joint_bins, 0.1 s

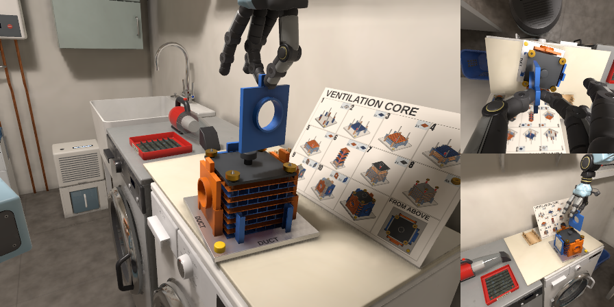R joints 41 9 19 110 2 61 -96, 564 -201 342, 3 7 -100, 28 96 7, 3, tips 0 -14 175, 30 96 176, 0 12 178, -30 99 175. Torso joints 530. Base. Camera 91 -519 402, 71 60 -36, 65 -76 3

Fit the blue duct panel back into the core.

130 128 125 131 130 126 131 0 128 128 128 128 128 128 128 128 128 128 128 128 128 128 128 128
